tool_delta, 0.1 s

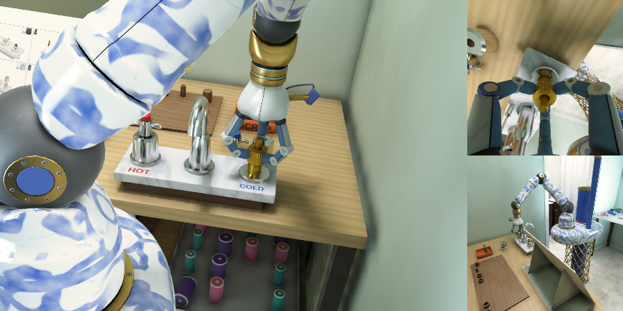R 84 437 719, 0 100 0, -21 0 -98, 28, tips 0 -23 131, 19 11 132, -18 10 132. Base. Camera 1372, 5 52 85, 100 -10 0

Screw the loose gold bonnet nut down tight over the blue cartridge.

R500500505500500500485t500506497i490494494m509496495 B500500500
